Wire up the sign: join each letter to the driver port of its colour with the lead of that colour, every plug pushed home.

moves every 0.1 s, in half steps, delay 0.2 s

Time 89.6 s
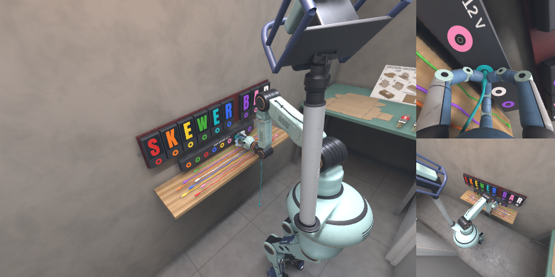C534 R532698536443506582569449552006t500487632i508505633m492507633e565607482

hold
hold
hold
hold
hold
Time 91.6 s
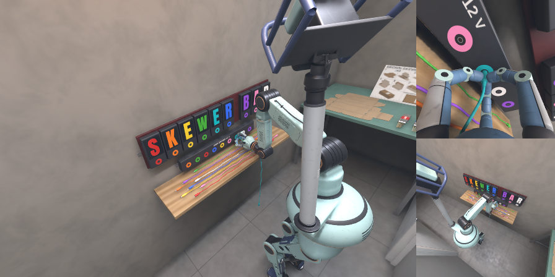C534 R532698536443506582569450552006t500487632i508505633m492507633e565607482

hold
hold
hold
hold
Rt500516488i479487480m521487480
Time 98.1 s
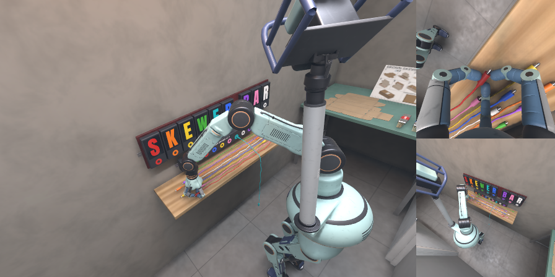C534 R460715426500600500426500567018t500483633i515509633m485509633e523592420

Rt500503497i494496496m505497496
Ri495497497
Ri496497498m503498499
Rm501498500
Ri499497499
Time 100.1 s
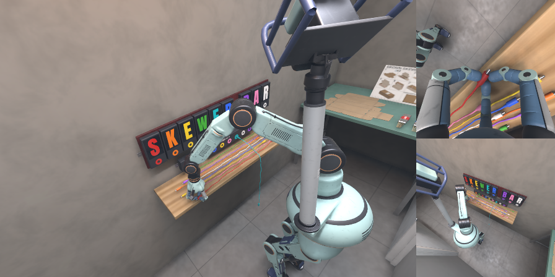C534 R463715421500600500422500563013t500484632i512507631m489507631e524589418

Rt500498500i502501500m498502500
Rt500496500i504502500m496502500
Rt500490500i509505500m489505500
Rt500492500m490505501
Rt500496500i506503501
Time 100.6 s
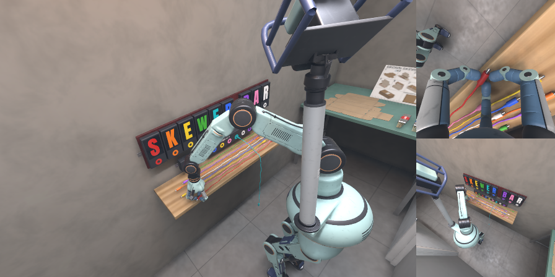C534 R463715421500600500422500563016t500482633i513508631m489508631e524589418

hold
Rm499500501
hold
R500496500
R500488500
R502482500500496502500
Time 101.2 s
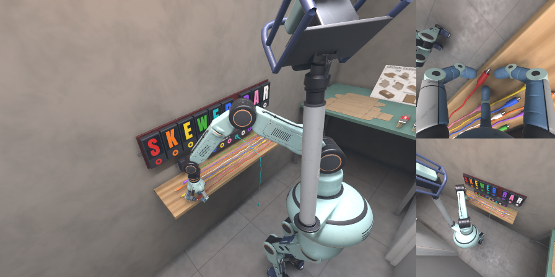C534 R463715421500600500422500563035t500474633i522512632m478513632e524589418

R504476501503492505500
R504478501507488509500
R506486501510480514500
R508494501509474518500
R508496501509472520500
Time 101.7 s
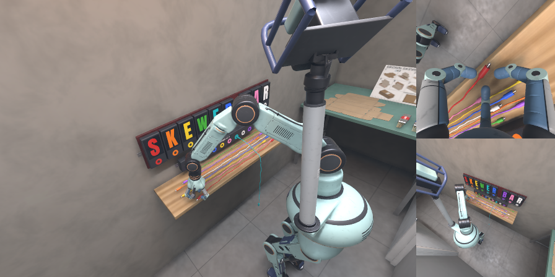C534 R464710421497600502420497560035t500474633i522512632m478513633e527584417

R510496502507470521500
R510498502504468523500
R510498504502470523500
R510500504502470523500
R512500504498470522500
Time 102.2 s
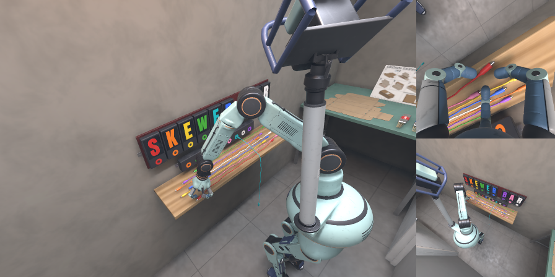C534 R465709421478597506410477537035t500474633i522512632m478513633e532577417

R512498504496472524500
R509498506494472525500
R512500504490472525500
R512500504488472524500
R509500506486474524500
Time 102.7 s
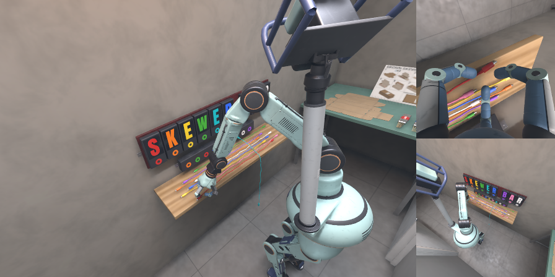C534 R467708422455589495411455509035t500474633i522512632m478513633e536574423

R509500506484476524500
R509500506482478523500
R509500506482478525500
R509500506482478525500
R507502505480478525500
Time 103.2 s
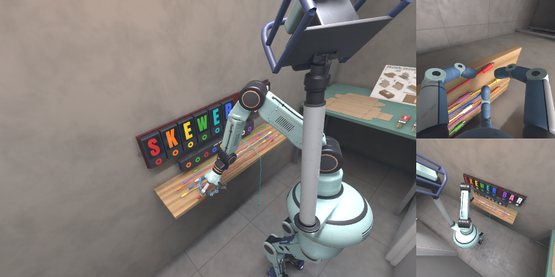C534 R470708423440574471423436497035t500474633i522512632m478513633e537579434

R505502505480480523500
R505500505483484519500
R506500503489488514500
R502500502495492507500
hold
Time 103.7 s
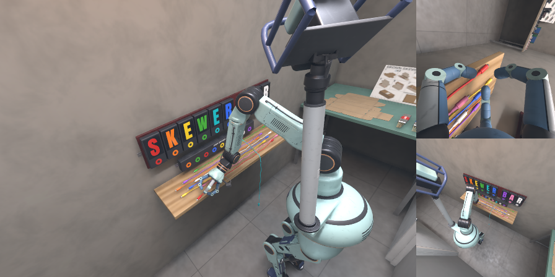C534 R472707423434553448439421496035t500474633i522512632m478513633e536589447

hold
hold
R495506493500504502500
R488514488498506502500
R481524483498508502500
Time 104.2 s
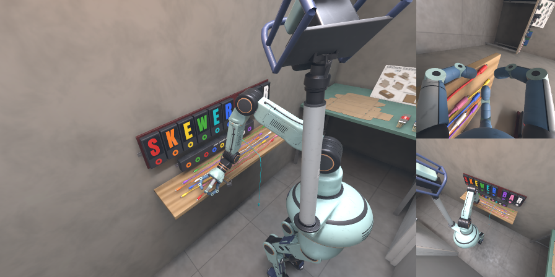C534 R472707424434550444442419496035t500474633i522512632m478513633e535592449

R479528480500508502500
R481524483500506502500
R484520487
R491514494500502500500
R495510495
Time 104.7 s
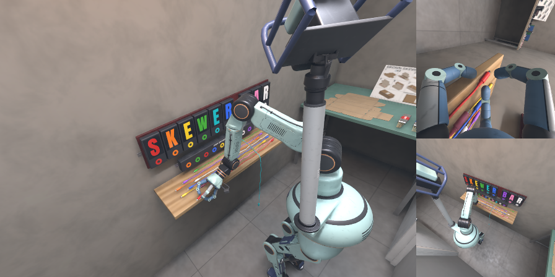C534 R468712420430548447443418500035t500474633i522512632m478513633e530598446

hold
hold
hold
Rt500506500i496498500m504497500
R500500498
Ri496498500m504497500
